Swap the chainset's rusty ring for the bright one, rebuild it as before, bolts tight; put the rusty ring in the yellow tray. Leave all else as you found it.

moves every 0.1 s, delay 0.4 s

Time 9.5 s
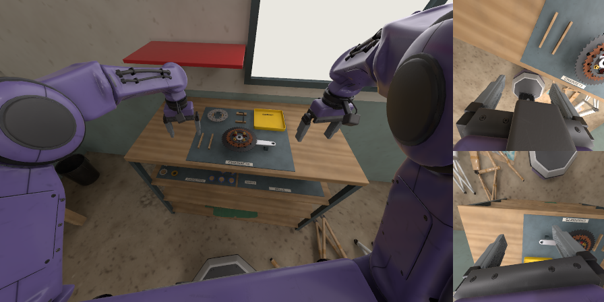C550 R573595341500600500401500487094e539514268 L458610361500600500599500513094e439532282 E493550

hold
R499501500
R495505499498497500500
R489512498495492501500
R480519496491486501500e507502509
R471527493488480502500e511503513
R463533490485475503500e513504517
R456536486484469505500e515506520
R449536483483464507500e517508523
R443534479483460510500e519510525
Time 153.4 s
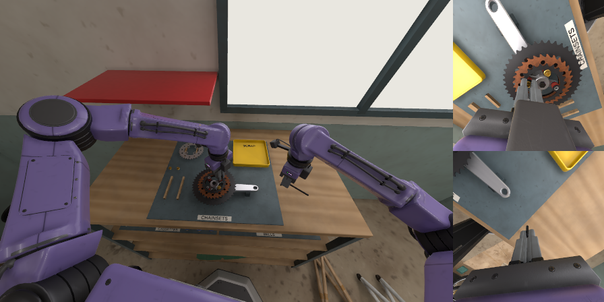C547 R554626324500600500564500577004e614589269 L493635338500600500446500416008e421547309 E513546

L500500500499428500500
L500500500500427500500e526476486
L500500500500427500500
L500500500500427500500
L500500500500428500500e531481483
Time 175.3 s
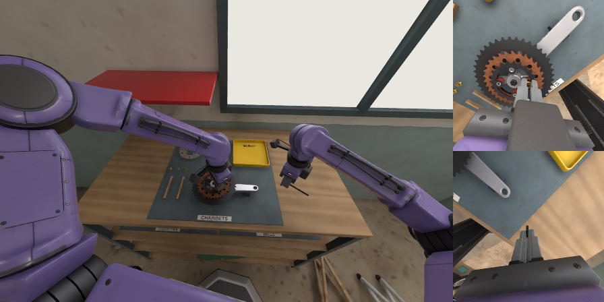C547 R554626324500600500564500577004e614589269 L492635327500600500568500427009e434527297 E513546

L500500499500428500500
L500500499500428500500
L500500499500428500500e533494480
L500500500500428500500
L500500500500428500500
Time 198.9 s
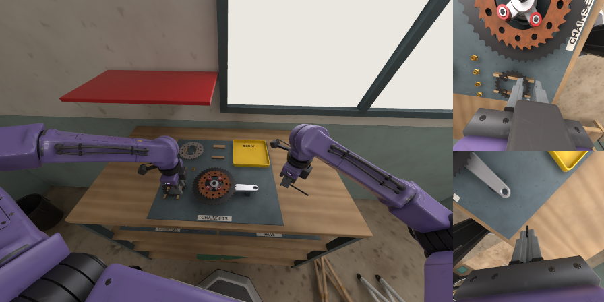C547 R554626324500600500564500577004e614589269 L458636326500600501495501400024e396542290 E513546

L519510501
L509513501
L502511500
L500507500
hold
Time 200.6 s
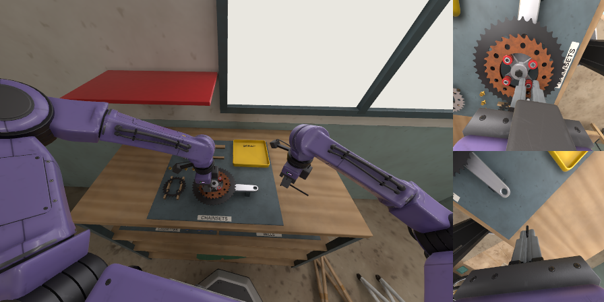C547 R554626324500600500564500577004e614589268 L481637327500600500495500400015e414538300 E513546

L479502553e495518510
L478507558e499521513
L477513559e504522516
L478520556e508525518
L481527549e509526518
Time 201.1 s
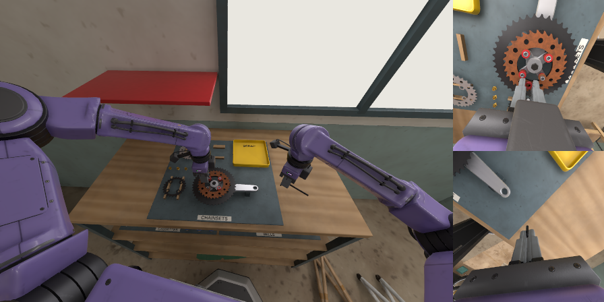C547 R554626324500600500564500577004e614589269 L476633339500600500495500400015e411542301 E513546

L485531540
L490529527
L495525515
L498520506
L500516502
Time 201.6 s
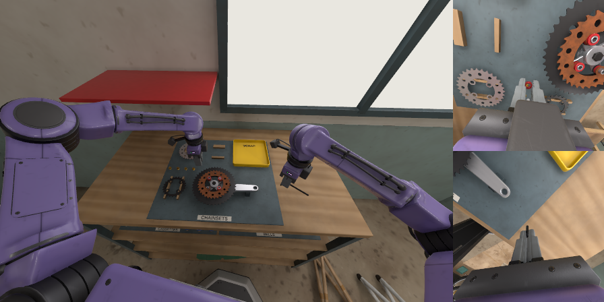C547 R554626324500600500564500577004e614589268 L467641363500600499495499400015e414552309 E513546

L500511500
L500507500
hold
hold
hold
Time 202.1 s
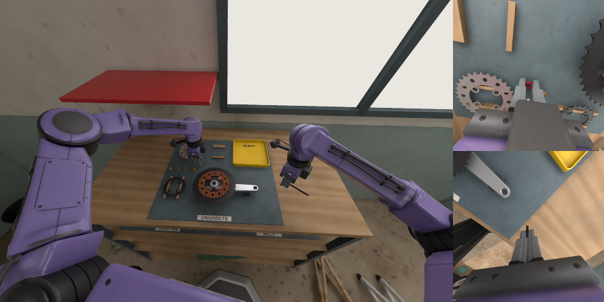C547 R554626324500600500564500577004e614589269 L465651369500600500495500400015e417557312 E513546

L501500500500500500510
L501500500500500500509
L500499500
L500495499
L500489499
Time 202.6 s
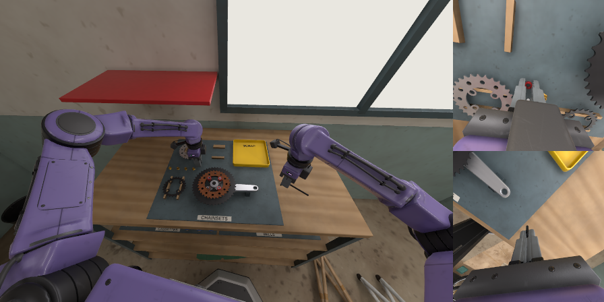C547 R554626324500600500564500577004e614589269 L465652369500600501495501400018e417558312 E513546

L500485499
L501483498
L505478491
L510472482e493483490
L516469470e492479487
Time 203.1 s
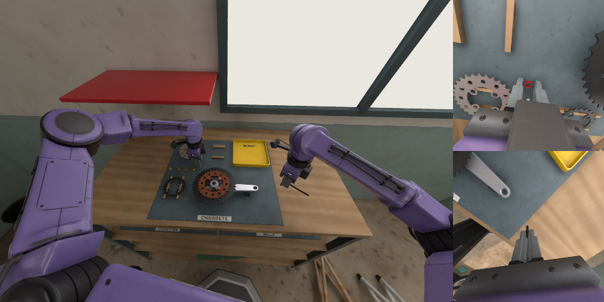C547 R554626324500600500564500577004e614589268 L465650369500600501495501400024e416556311 E513546

L521470460e494477486
L524476454e498476486
L526483452e501478487
L524490456e504483491
L521496461
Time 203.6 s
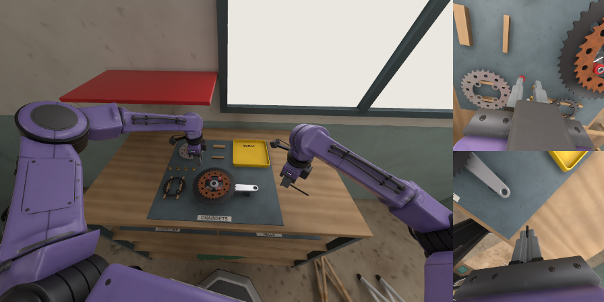C547 R554626324500600500564500577004e614589268 L469639362500600501495501400024e414548307 E513546

L516501470
L511506479
L506510488
L503513495
L501511498
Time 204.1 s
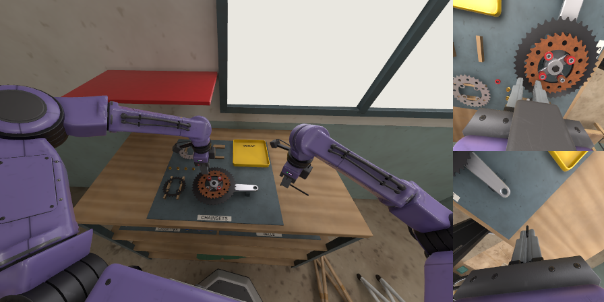C547 R554626324500600500564500577004e614589269 L479633343500600501495501400024e415540303 E513546

L500507499
hold
L500500500500500500476
L500500500
hold
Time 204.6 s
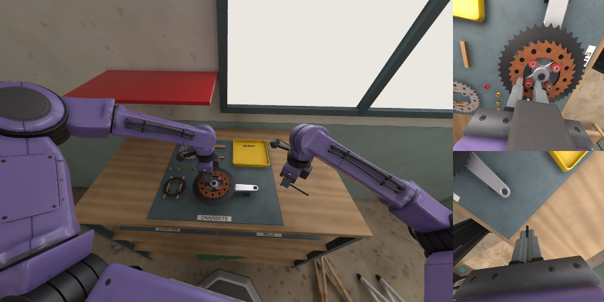C547 R554626324500600500564500577004e614589268 L481637338500600501495501400024e417541303 E513546

hold
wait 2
L500494500
L499489501
L498486508
L496489517
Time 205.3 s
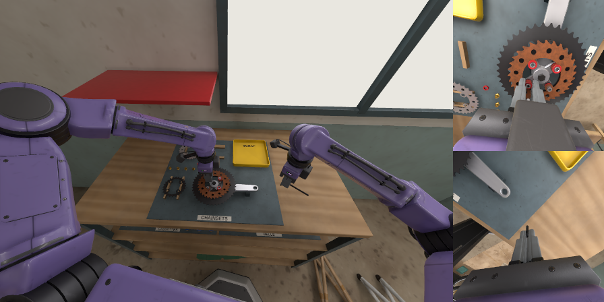C547 R554626324500600500564500577004e614589269 L481638338500600500495500400015e417541304 E513546

L493493532e500509506
L491500544e503515511
L489510552e507522516
L488520554
L489529548
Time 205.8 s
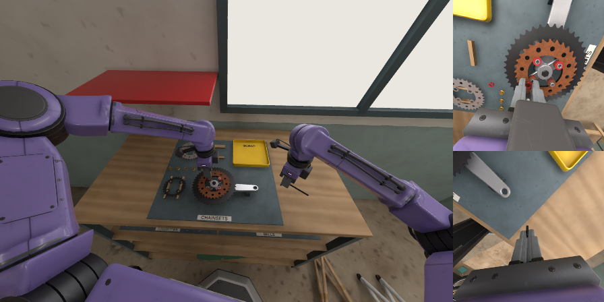C547 R554626324500600500564500577004e614589269 L480633344500600500495500400015e416541304 E513546

L491534538
L494532524
L497527513
L499521505
L500517501
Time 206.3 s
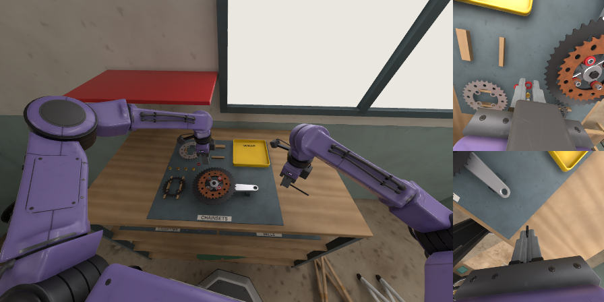C547 R554626324500600500564500577004e614589268 L475642365500600499495499400015e421552311 E513546

L501511500
L501507500
L500503500
hold
hold
